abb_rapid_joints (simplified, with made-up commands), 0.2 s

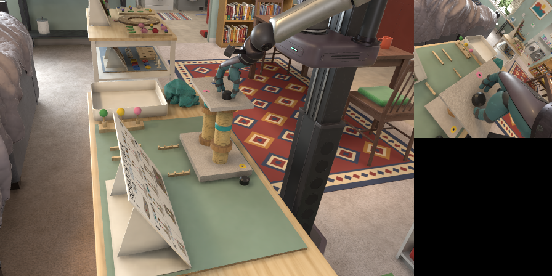R joints -86 69 -60 126 45 32 72, 369 72 320, 0 1 -100, 32 -95 -1, 47, tips 14 16 124, 24 77 125, 6 77 125, -10 41 66, -22 40 59. Torso joints 954. Base. Camera 795 1062 773, -30 -81 -51, -95 31 8
MoveAbsJ [-86.4,69.4,-60.3,125.7,45.1,31.7,71.5], v10, fine, tool0;
g_MoveTo 46.9;
Set_thumb [14.5,15.6,124.0];
Set_index [24.1,77.5,125.1];
Set_middle [6.5,77.4,124.8];
Set_ring [-9.8,40.8,65.9];
Set_little [-21.9,39.8,58.7];
Set_torso [953.9];
Set_base [0.0,0.0,0.0];

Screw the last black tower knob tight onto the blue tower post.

MoveAbsJ [-76.2,52.0,-46.7,137.0,37.5,-3.2,46.8], v400, fine, tool0;
g_MoveTo 47.0;
Set_thumb [14.8,15.3,124.0];
Set_index [24.1,77.6,125.1];
Set_middle [6.5,77.3,124.8];
Set_ring [-9.8,39.8,65.7];
Set_little [-20.9,38.8,59.6];
Set_base [-0.2,0.0,0.0];
